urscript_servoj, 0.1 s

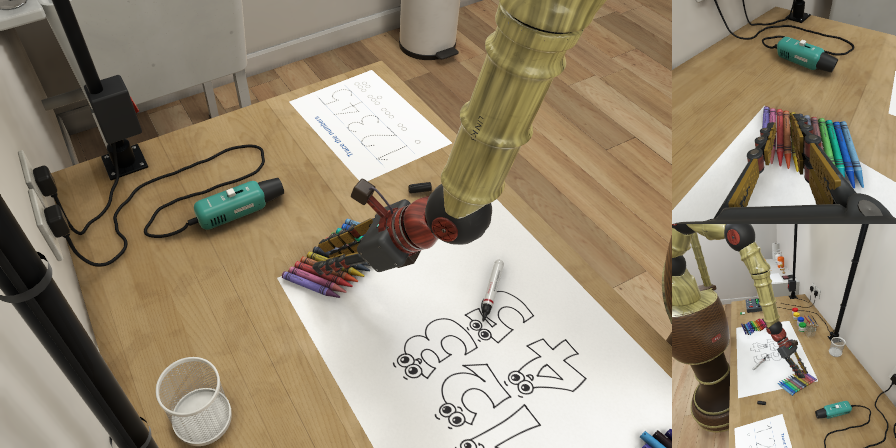R joints -17 40 52 77 -146 35 -9, 690 115 48, 69 -12 -71, -17 -99 0, 26. Torso joints 337. Camera 455 704 835, 24 -62 -74, -95 -31 -4
servoj([-0.3054, 0.7067, 0.9081, 1.3356, -2.5523, 0.6182, -0.1521])
rq_move(205)
set_torso([0.337])

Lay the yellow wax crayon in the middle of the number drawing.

servoj([-0.3061, 0.7232, 0.9096, 1.3218, -2.5562, 0.6220, -0.1473])
